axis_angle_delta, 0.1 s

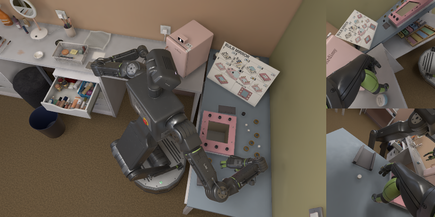R 248 -442 65, 0 6 -100, -63 78 4, 67, tips 15 6 124, 24 88 126, 6 88 125, -10 40 66, -21 39 59. L 253 338 137, -1 0 -100, -78 63 0, 37, tips 15 -12 124, 15 -82 125, 6 -44 74, -9 -41 66, -21 -39 60. Base. Camera -281 -530 1441, 27 41 -87, 84 -55 0

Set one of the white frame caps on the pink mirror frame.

right position: -2.3 -2.0 -0.3; rotation: -0.54 0.83 0.10 1.1; gripper: 6.7; thumb: 0.0 0.0 0.0; index: 0.0 0.0 0.0; middle: 0.0 0.0 0.0; ring: 0.0 0.0 -0.1; little: 0.0 0.0 0.0
left position: 0.0 0.0 0.0; rotation: -0.12 0.92 -0.38 0.1; thumb: 0.0 0.0 0.0; middle: 0.0 0.0 0.0; ring: 0.0 0.0 0.0; little: 0.0 0.0 0.0
base: 0.0 0.0 0.0
